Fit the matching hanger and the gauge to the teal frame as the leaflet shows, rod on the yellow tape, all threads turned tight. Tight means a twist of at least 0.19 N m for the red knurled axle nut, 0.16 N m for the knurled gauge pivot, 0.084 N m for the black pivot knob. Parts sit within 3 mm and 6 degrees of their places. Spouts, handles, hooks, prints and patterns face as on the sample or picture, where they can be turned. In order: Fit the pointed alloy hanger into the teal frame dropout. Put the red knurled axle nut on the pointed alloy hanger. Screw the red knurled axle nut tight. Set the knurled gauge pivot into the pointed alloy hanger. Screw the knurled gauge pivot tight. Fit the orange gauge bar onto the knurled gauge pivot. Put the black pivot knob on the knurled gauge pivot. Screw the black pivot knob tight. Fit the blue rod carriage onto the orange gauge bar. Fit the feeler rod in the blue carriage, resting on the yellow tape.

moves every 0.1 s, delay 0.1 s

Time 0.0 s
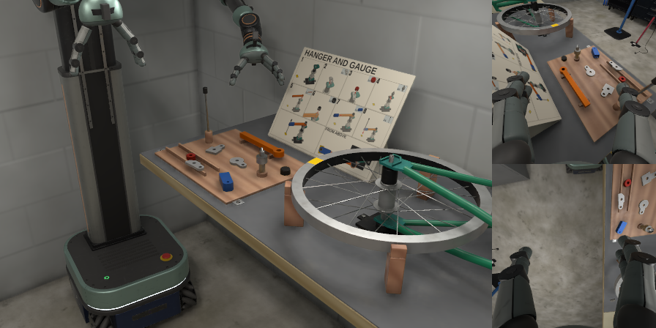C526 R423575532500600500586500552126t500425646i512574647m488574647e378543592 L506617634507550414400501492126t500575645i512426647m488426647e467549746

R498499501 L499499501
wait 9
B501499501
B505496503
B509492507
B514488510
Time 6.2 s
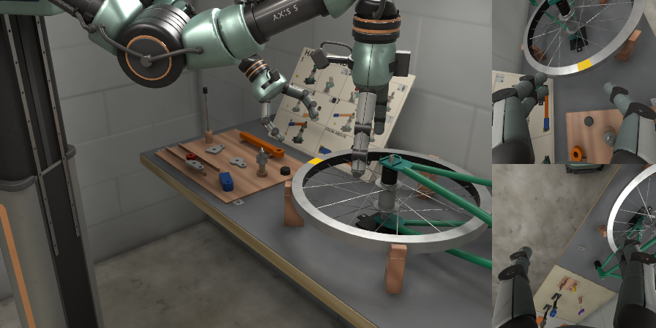C526 R542575419500600500531500595126t500425646i512574647m488574647e469542435 L529619550559570460420544460083t500554646i512454646m488454646e432547611

L470511503541522488500t500491499i500513486m500513486
L467512504543524489500t500491495i500511489m500511489
L467513506542525490500t500491492i500503494m500503494
L466515508541526492500t500491489i500503498m500503498
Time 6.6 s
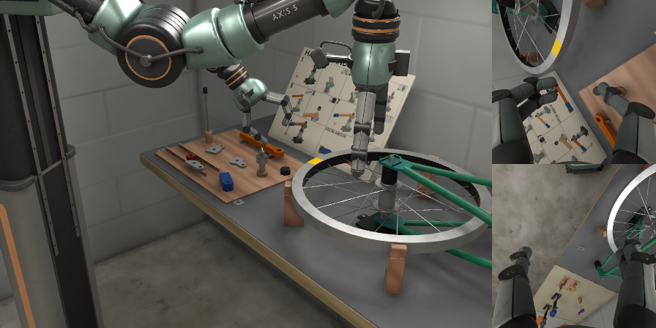C526 R542575419500600500531500595126t500425646i512574647m488574647e469542435 L516625552560579487424562521056t500543643i512470632m488470632e417554599

L467514510536526494500t500488488i500502500m500502500
L467514512533526496500t500490492i500501500m500501500
L468513514528526499500t500495501i500504499m500504499
L468513515525527503500t500506505i500501500m500501500
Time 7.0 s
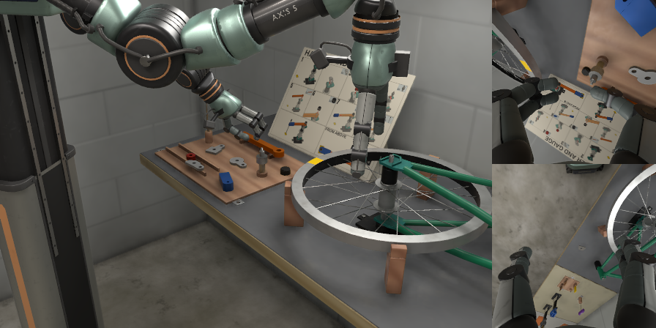C526 R542575419500600500531500595126t500425646i512574647m488574647e469542435 L502631556563577504446540574042t500530631i512471631m488471631e399555584

L468512516523528506500t500501498
L469511516521528509500t500498495
L469511517519529512500
L470510517517530514500
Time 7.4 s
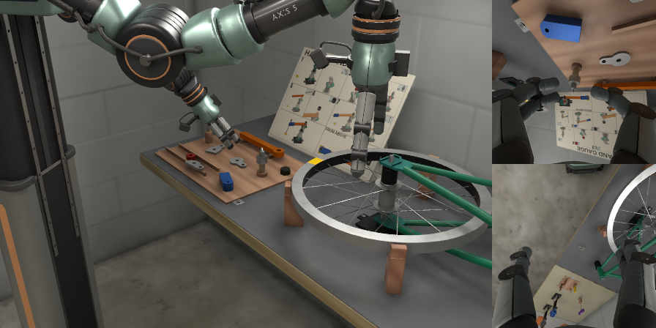C526 R542575419500600500531500595126t500425646i512574647m488574647e469542435 L488637563556583505481507598041t500531630i512473631m488473631e394548587

L471510516515531516500t500498500
L471511516514532519500
L470512517512534522500
L472513516509535523500
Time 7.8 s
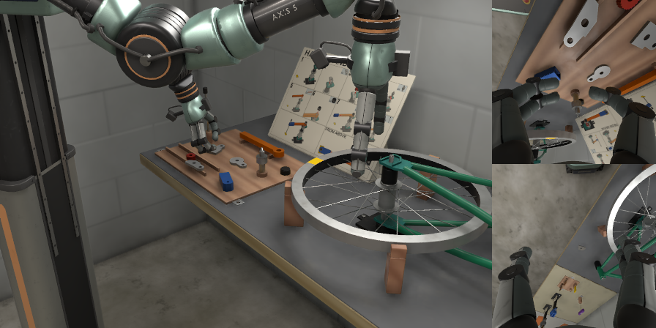C526 R542575419500600500531500595126t500425646i512574647m488574647e469542435 L475642569533594502529488595039t500529630i512473631m488473631e397542599

L476513513506532521500
L480513510503527519500
L486511506502517513500
L492509503501510508500
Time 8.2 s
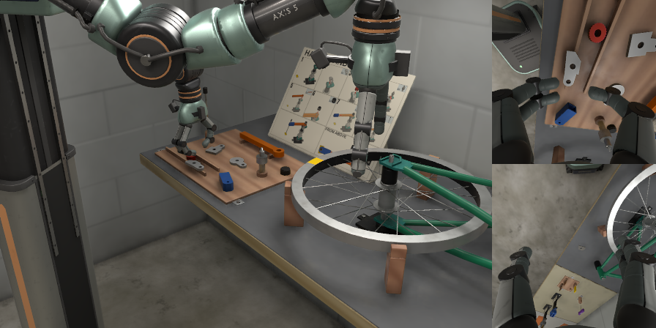C526 R542575419500600500531500595126t500425646i512574647m488574647e469542435 L464648574505600500568497573039t500528630i512473631m488473631e406541606

L495505500
L498502500500502501500
L499500500
hold
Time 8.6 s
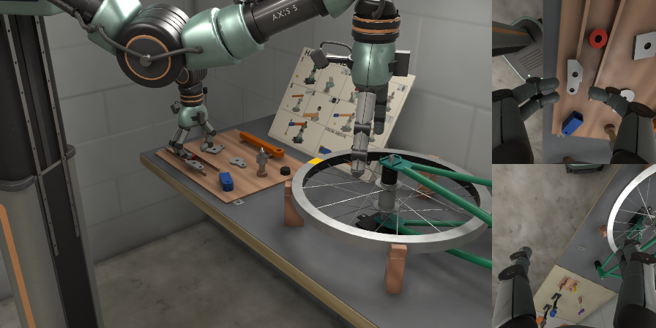C526 R542575419500600500531500595126t500425646i512574647m488574647e469542435 L463650575500600500573500569039t500528630i512473631m488473631e407544605

hold
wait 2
L498498500
hold
hold
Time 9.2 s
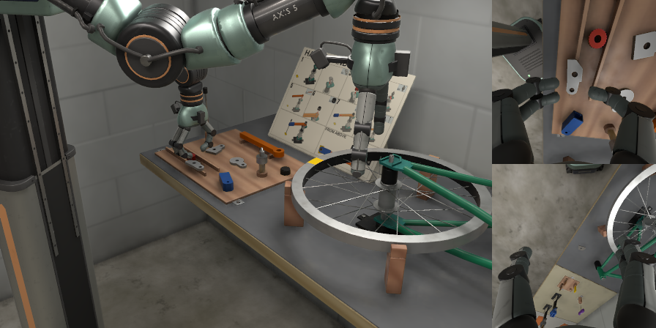C526 R542575419500600500531500595126t500425646i512574647m488574647e469542435 L463650575500600500573500569039t500528630i512473631m488473631e407544605

hold
L498503499
L498508500500499499500
L498514500t500498499i500502499m500502499
L498518500t500498500i500502500m500502500
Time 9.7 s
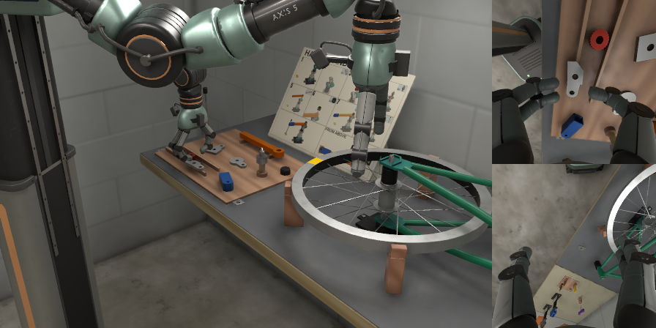C526 R542575419500600500531500595126t500425646i512574647m488574647e469542435 L462653575500600500572500569039t500528630i512473631m488473631e406544604

L499516499t500499499i500502499m500502499
L499511499t500497499i500503499m500503499
Lt500501500i500501500m500501500
L499501500t500498500i500502500m500502500
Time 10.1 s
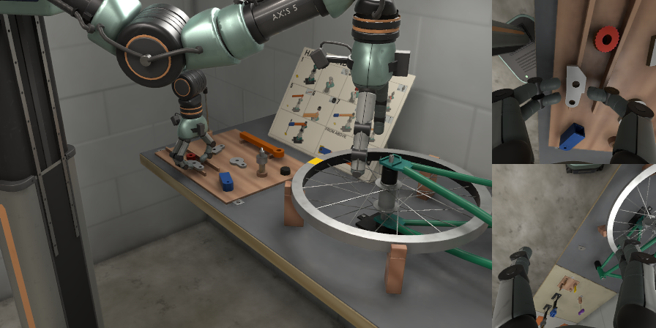C526 R542575419500600500531500595126t500425646i512574647m488574647e469542435 L462659575500600500572500569034t500526629i512475630m488475630e406549598

Lt500500501i500500501m500500501
Lt500498500i500502500m500502500
Lt500496500i500504500m500504500
Li500505500m500505500
Lt500496500i500505500m500505500
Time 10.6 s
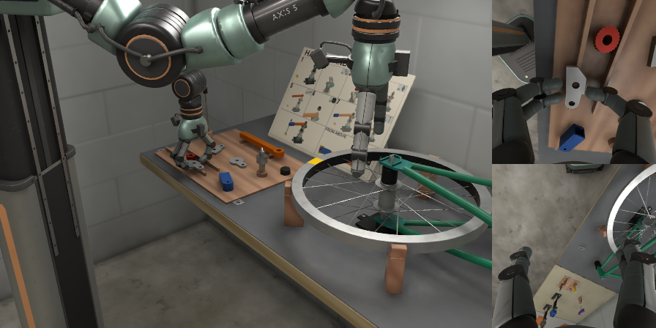C526 R542575419500600500531500595126t500425646i512574647m488574647e469542435 L462659575501600500572500569029t500524629i512478630m488478630e406549598

Lt500497500i500505500m500505500
Li500505500m500505500
Lt500502500i500505500m500500501
Lt500500499i500500499m500501500
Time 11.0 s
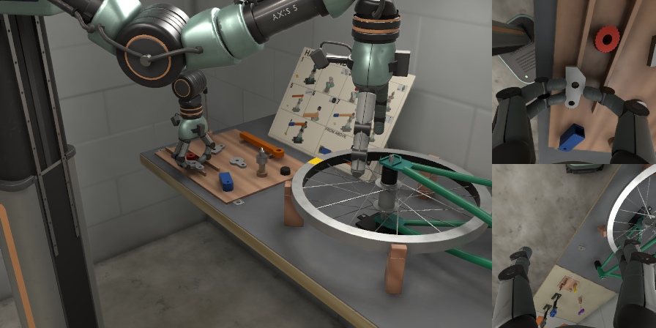C526 R542575419500600500531500595126t500425646i512574647m488574647e469542435 L462659575501600500572500569022t500521630i512483631m488482631e406549598

Lt500498499i500501499m500502499
Lt500496498i500500499
Lt500496499i500502500m500503499
hold
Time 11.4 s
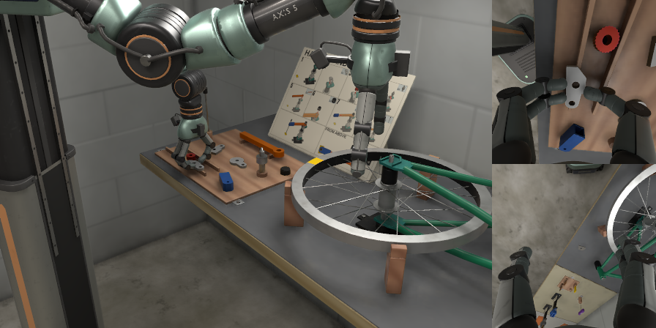C526 R542575419500600500531500595126t500425646i512574647m488574647e469542435 L462659575501600500572500569021t500521629i512483630m488483631e406549598

hold
L499494500i500503499
L499489500500499500500
L501485498501496499500
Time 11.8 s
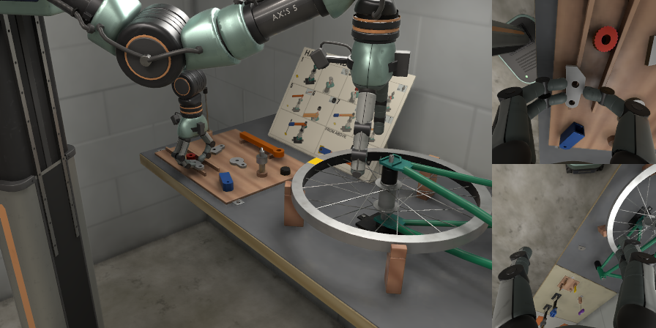C526 R542575419500600500531500595126t500425646i512574647m488574647e469542435 L462657575501600500572500570020t500521629i512483631m488483631e406548600

L505482494501492497500t500495499i500504499m500504499
L513481487500482493500
L519482481498472489500
L526483474496464485500
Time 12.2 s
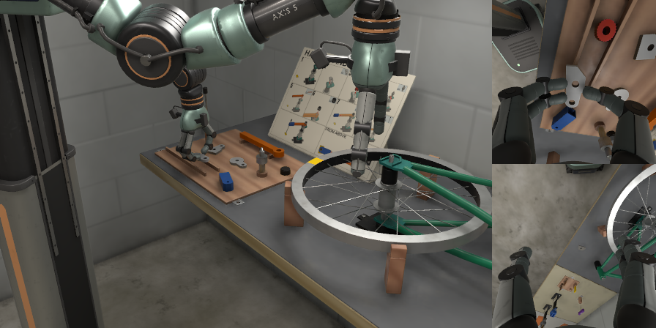C526 R542575419500600500531500595126t500425646i512574647m488574647e469542435 L467650571508600501556495582020t500520630i512484631m488483631e405546601

L531483470493458483500
L535482468488454482500
L535483470484454483500
L536483471479455484500
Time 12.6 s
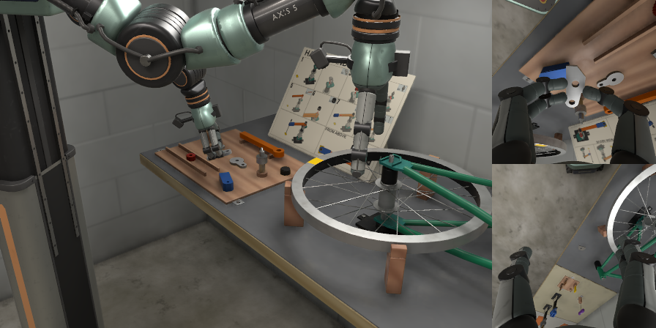C526 R542575419500600500531500595126t500425646i512574647m488574647e469542435 L482643560531595502496500600020t500520630i512484631m488483631e400551590

L536483470476456485500
L537482471472457488500
L537482472469459491500
L539481471466458495500
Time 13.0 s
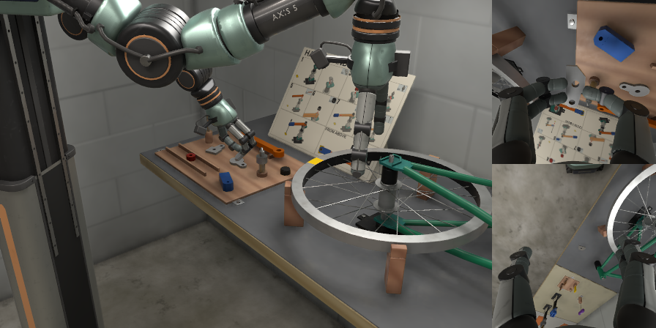C526 R542575419500600500531500595126t500425646i512574647m488574647e469542435 L500636548551586496441539571020t500520630i512484631m488483631e399557579

L538481472465460499500
L539479472464460504500
L538479472465460509500
L538479471467461513500
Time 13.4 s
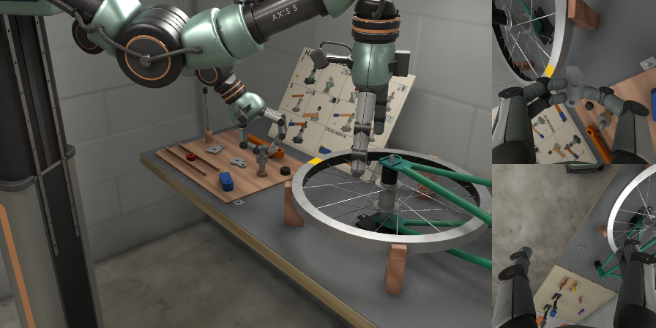C526 R542575419500600500531500595126t500425646i512574647m488574647e469542435 L517628536557581486418558500020t500520630i512484631m488483631e409565573

L538480470470460517500
L538480469473459520500
L537481469477459522500
L537482469481457524500
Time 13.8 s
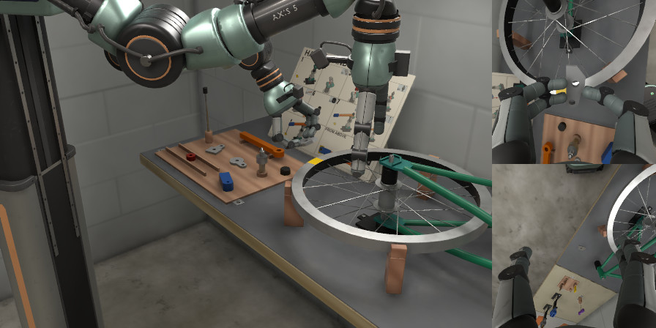C526 R542575419500600500531500595126t500425646i512574647m488574647e469542435 L534620524547586482430524433020t500520630i512484631m488483631e429573563

L537483468485456525500
L536484466490455524500
L535485467494455522500
L533487468498455520500
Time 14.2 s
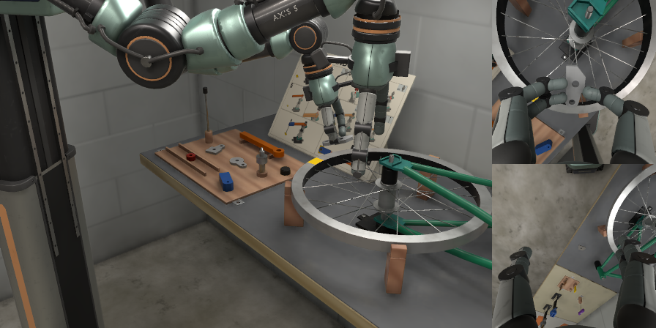C526 R542575419500600500531500595126t500425646i512574647m488574647e469543435 L551614511525596486485490402020t500520630i512484631m488483631e458573546

L531489470501458518500t500495497i500504498
L527492473503463514500
L522495477504468510500
L515499484504477507500
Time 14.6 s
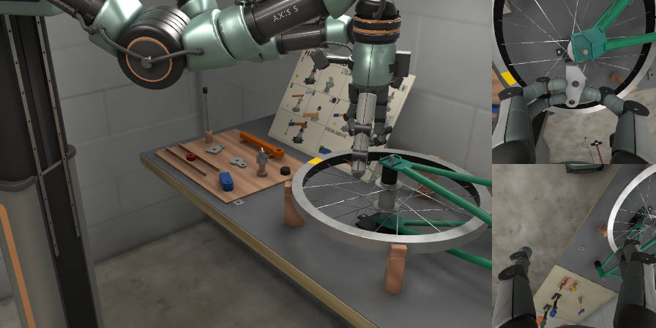C526 R542575419500600500531500595126t500425646i512574647m488574647e469543435 L564610499506600497544494410020t500520630i512484631m488483631e483560530

L508502491502486504500
L503502496501493501500
L500500499500498500500
hold
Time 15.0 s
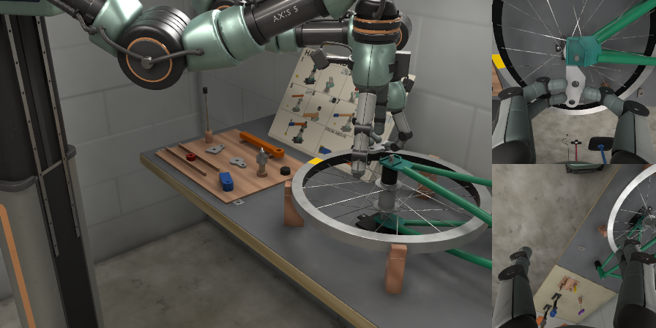C526 R542575419500600500531500595126t500425646i512574647m488574647e469543435 L568611495500600500560500420020t500520630i512484631m488483631e493551525

hold
hold
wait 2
L498499501
hold
